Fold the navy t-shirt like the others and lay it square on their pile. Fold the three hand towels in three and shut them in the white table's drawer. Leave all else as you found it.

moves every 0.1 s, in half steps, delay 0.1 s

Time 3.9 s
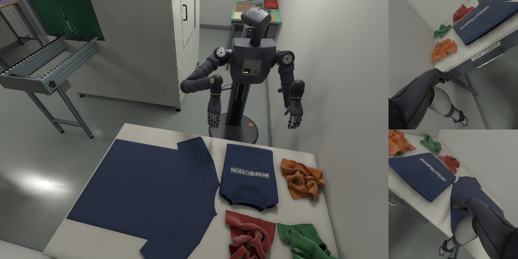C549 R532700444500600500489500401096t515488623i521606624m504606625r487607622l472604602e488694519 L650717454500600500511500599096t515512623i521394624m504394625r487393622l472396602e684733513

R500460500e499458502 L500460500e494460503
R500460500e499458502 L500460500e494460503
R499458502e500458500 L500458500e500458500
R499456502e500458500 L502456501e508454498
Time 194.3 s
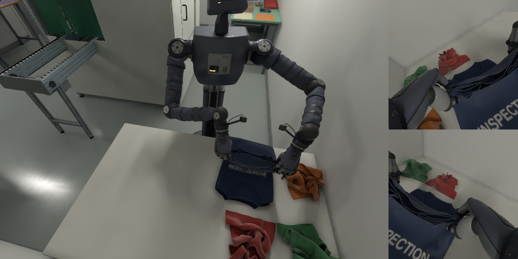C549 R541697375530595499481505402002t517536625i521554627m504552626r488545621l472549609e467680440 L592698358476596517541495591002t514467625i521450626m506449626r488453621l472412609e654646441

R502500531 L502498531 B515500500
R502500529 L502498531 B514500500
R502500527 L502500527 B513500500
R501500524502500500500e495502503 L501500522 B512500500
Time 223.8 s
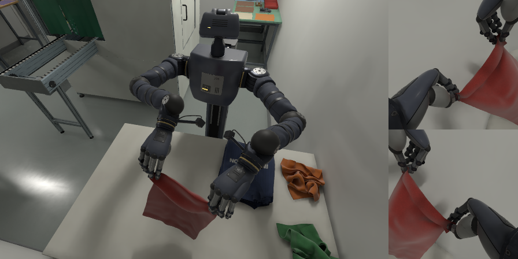C549 R467631319473587458485453413002t516538624i522555627m505556626r487547622l472549609e438626424 L510631292473587458572547550000t517462625i522447626m507450626r488453622l473451609e594635372

R500450502e500454500 L502450502e500454500
R500454502e500454500 L500454502e500454500
R500468500e498464500 L500468500e502464500
R500484500 L500484500
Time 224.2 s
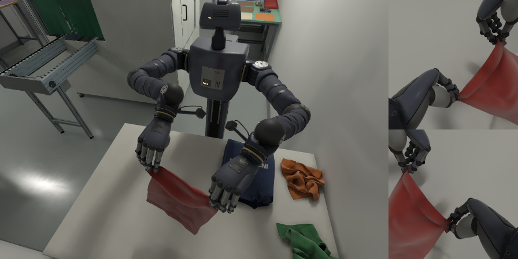C549 R467621320473587458485453413002t516538624i522555627m505556626r487547622l472549609e438617424 L510621293473587458573547550000t517462625i522447626m507450626r488453622l473451609e594626372

L500496500
hold
R500498500
hold
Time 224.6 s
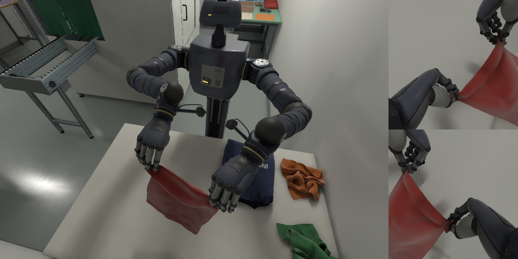C549 R467620319473587458485453413002t516538624i522555627m505556626r487547622l472549609e438615424 L510620292473587458572547550000t517462625i522447626m507450626r488453622l473451609e594624372

hold
hold
R471518499500492500500 L475508510500494500500
R445538498500486500500 L453518521500486500500
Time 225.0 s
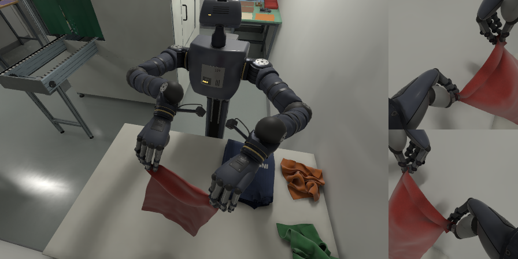C549 R467620319473587458486453413002t516538624i522555627m505556626r487547622l472549609e438615424 L510620292473587458572547551000t517462625i522447626m507450626r488453622l473451609e594624372

R424550497500484500500 L436524526500482500500
R424548497500482498500 L434522526500482498500
R429548499500482498500 L440522527498484498500
R435546497500482500500 L446522526498484500500
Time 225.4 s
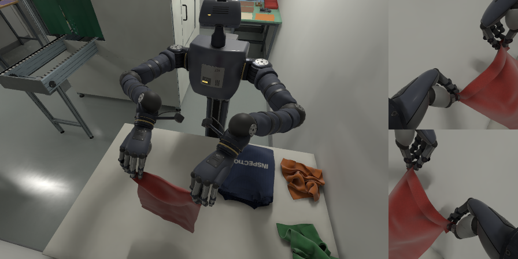C549 R452630319479587455496453412002t517538624i522555627m505556626r487547622l472549609e428622429 L497625298479587455566547559000t517462625i522447626m507450626r488453622l473451609e589624371

R437546497500482500500e463528531 L447522524500482500500
R432546496498484500500e467522530 L443522524500482500500
R428548497498484500500 L439522525500484500500
R433544498500484500500 L442522527500484500500e448500503
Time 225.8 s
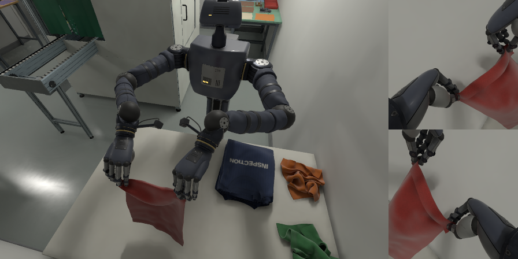C549 R439640318484586452508453412002t517538624i522555627m505556626r487547622l472549609e420628436 L486630303485587452557547567000t516462625i522447626m507450626r488453622l473451609e579626370

R459526499500490500500 L466512516e466496502
L491502506e486496500
Le500498500
hold
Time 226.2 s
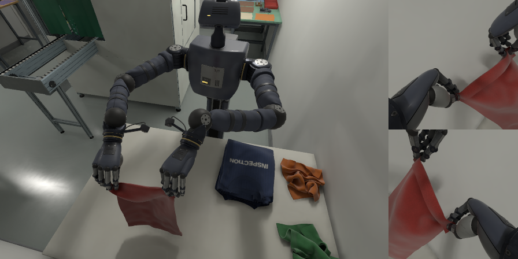C549 R431645317487586451513453413002t517538624i522555627m505556626r487547622l472549609e417631438 L479632305488587452554547570000t516462625i522447626m507450626r488453622l473451609e572625371

hold
hold
R496504501 L496502501
R498504500 L498502500
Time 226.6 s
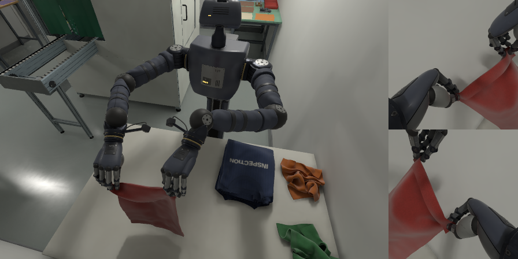C549 R431645317487586451513453413002t517538624i522555627m505556626r487547622l472549609e417631438 L479632305487587452554547570000t516462625i522447626m507450626r488453622l473451609e572625371

hold
R502500500
hold
hold
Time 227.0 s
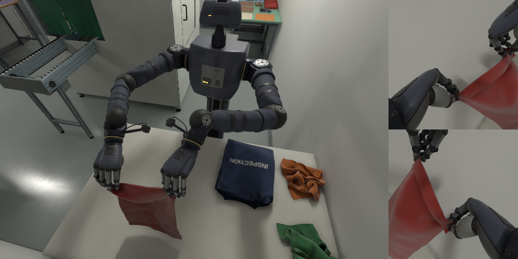C549 R431646317487586451513453413002t517538624i522555627m505556626r487547622l472549609e417632438 L479632305487587452554547570000t516462625i522447626m507450626r488453622l473451609e572625371

E499500
E486493
E466483
E450475
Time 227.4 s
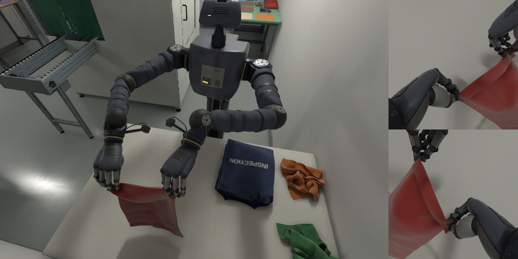C549 R431646317487586451513453413002t517538624i522555627m505556626r487547622l472549609e417632438 L479632305487587452554547570000t516462625i522447626m507450626r488453622l473451609e572625371

E454477
hold
hold
hold
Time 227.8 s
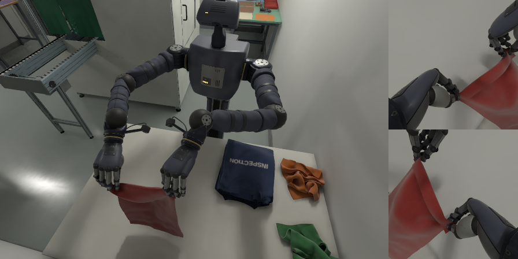C549 R431646317487586451513453413002t517538624i522555627m505556626r487547622l472549609e417632438 L479632305487587452554547570000t516462625i522447626m507450626r488453622l473451609e572625371

hold
hold
hold
hold
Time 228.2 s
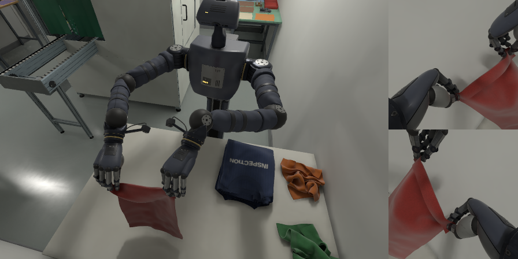C549 R431646317487586451513453413002t517538624i522555627m505556626r487547622l472549609e417632438 L479632305487587452554547570000t516462625i522447626m507450626r488453622l473451609e572625371

hold
hold
hold
R503524514502498499500 L503524514502498499500
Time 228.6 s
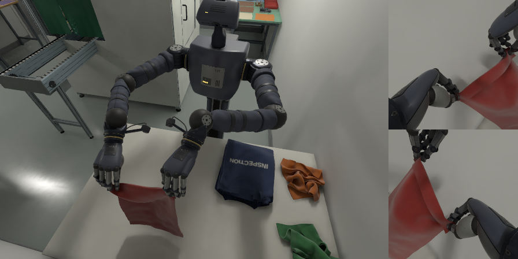C549 R431646317487586451513453413002t517538624i522555627m505556626r487547622l472549609e417632438 L479632305487587452554547570000t516462625i522447626m507450626r488453622l473451609e572625371

R507550527504498498500 L506548526504498498500
R508562536506500498500 L509560533504500498500
R508556536 L508556536504500498500
R509552537506500500500 L511556539506500500500
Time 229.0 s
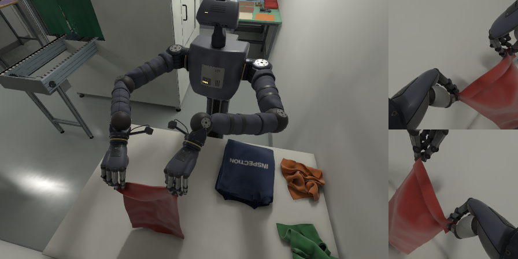C549 R433656323488588454513455412002t517538624i522555627m505556626r487547622l472549609e414636442 L481642311488588453554545571000t516462625i522447626m507450626r488453622l473451609e575630371

R510548541508500499500 L510552541508500499500e524522501
R511546543508500499500 L512550545507500497500
R511546543506500498500e482514529 L511548547507500497500
R512544545506500498500 L513548549508500499500
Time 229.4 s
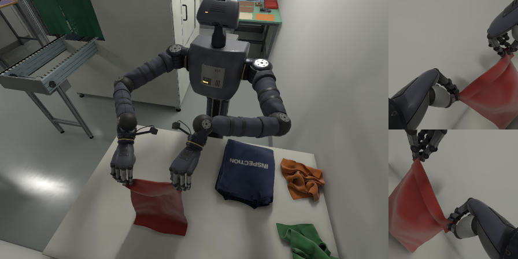C549 R435666331489590458512459410002t517538624i522555627m505556626r487547622l472549609e410642448 L483653320489590458554541573000t516462625i522447626m507450626r488453622l473451609e579636371

R511544547507500497500 L513548549508500499500
R513544547508500499500 L514546550507500497500
R513542547508500499500 L513544553507500497500
R513540549508498499500 L513544553507500497500
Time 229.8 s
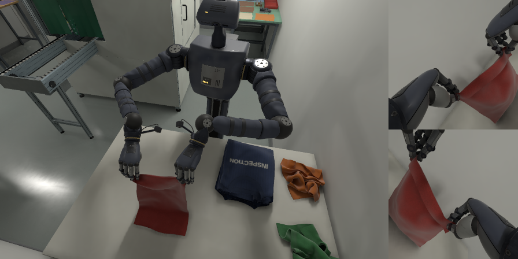C549 R437674340490592461511463408002t517538624i522555627m505556626r487547622l472549609e407645455 L485662329490592462554537575000t516462625i522447626m507450626r488453622l473451609e584641371

R512540551508498499500 L513544553508500499500e515518505
R514540550507500497500 L514544555508500499500e515516505
R513538549507500497500 L514544555507500497500
R513538547508500499500 L513546553507500497500
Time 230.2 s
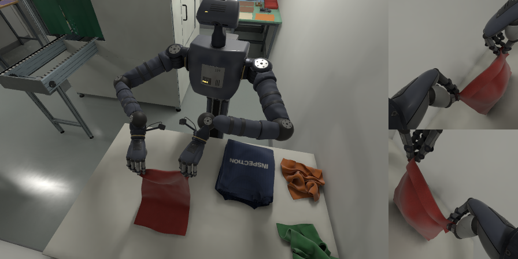C549 R440684352492594467511468406002t517538624i522555627m505556626r487547622l472549609e404648462 L489673342491594467555532577000t516462625i522448626m507450626r488453622l473451609e587645372

R513538547508500499500 L512544551507500497500
R510540546507500497500 L514546550507500497500
R512538545507500497500 L515544552508500499500
R511538543508500499500 L514544550508500499500
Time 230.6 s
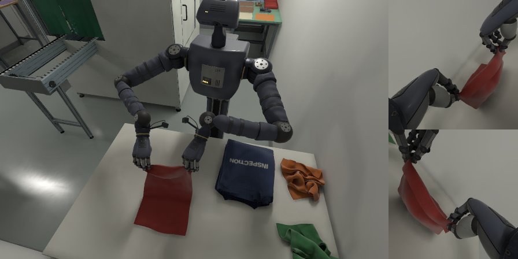C549 R443693362493596472511473404002t517538624i522555627m505556626r487547622l472549609e402651468 L492683353493596472555527579000t516462625i522448626m507450626r488453622l473451609e588651374

R511538543508500499500 L511546549507500497500e505520507
R511538543508500499500 L511548549507500497500e503522507
R511538543509500496500 L512548551508500499500e504524509
R511540543509500496500 L512548551508500499500
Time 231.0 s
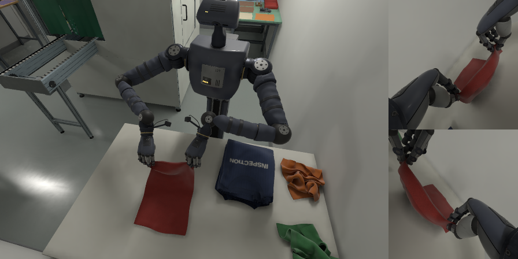C549 R445701372494597477510478403002t517538624i522555627m505556626r487547622l472549609e401654473 L494692364494597477556522580000t516462625i522448626m507450626r488453622l473451609e590656376

R510538541508498499500 L513548549507500497500
R512538540508498499500e497504519 L512548551509500496500
R509536539508500499500e497504519 L511548549510500498500
R509536539508500499500e497504519 L511546549508500499500
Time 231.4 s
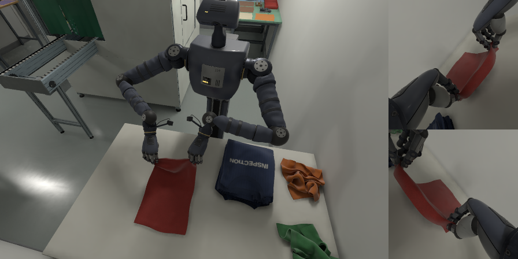C549 R447709381496598483510484402002t517538624i522555627m505556626r487547622l472549609e401656478 L497703375496599483556516581000t516462625i522448626m507450626r488453622l473451609e591662378

R509536539508500499500 L513546549507500497500
R511532539507500497500 L513542547507500497500
R511532539509500496500 L512542545507500497500
R510530535510500498500 L511540543508500499500
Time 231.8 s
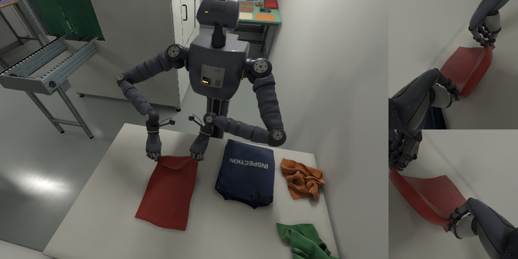C549 R450716389497599489510489401002t517538624i522554627m505556626r487547622l472549609e400657482 L500712385497599489556511582000t516462625i522448626m507450626r488453622l473451609e591669381

R509530533508500499500 L511538543508500499500e503520512
R507526534506500500500 L510534541507500497500e499516509
R507526534506500498500 L509532539506500498500
R506524532506500498500 L509530539506500500500
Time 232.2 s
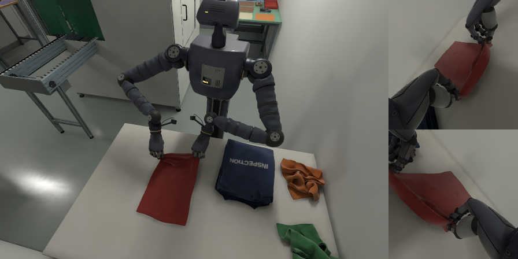C549 R451722397498600494510494401002t517538624i522554627m505555626r487547622l472549609e400658485 L502720394499600494556505582000t516462625i522448626m507450626r488453622l473451609e591673384

R508524529 L509528539
R509522529504500500500 L511528537504500498500
R509520529506500500500 L510526535506500498500
R507518527506500498500 L509524533
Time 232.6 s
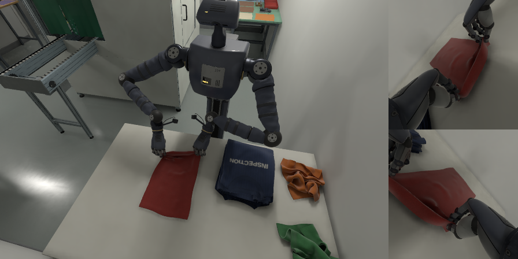C549 R453727403499600497510498401002t517538625i522554627m505555626r487547622l472549609e400660488 L504726403499600497556502583000t516462625i522448626m507450626r488453622l473451609e591678388

R505518524504500498500 L508522531504500498500
R504512516 L505514522e497506503
hold
R500500500
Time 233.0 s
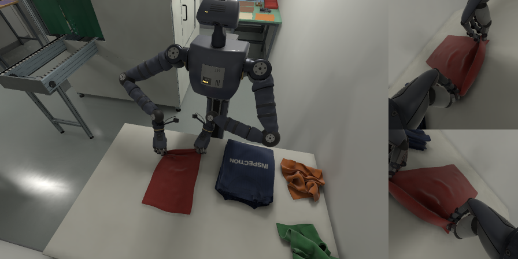C549 R454730407500600499510499400002t517538625i522554627m505555625r487547622l472549609e401660491 L505730408500600500556500583000t516462625i522448626m507450626r488453622l473451609e591681390

hold
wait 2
L502500499
R502498499 L504500498
hold
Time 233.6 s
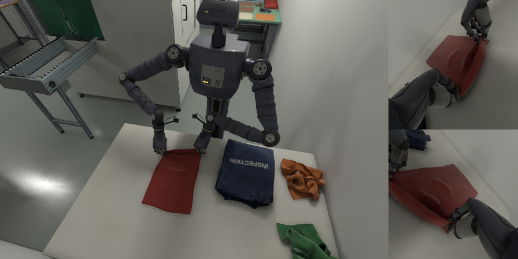C549 R454730407500600500510500400002t517538625i522554627m505555625r487547622l472549609e401660491 L505730408500600500556500583000t516462625i522448626m507450626r488453622l473451609e591681390

hold
hold
R501506502497500499500
R501510502496500500500
R500512504494500500500
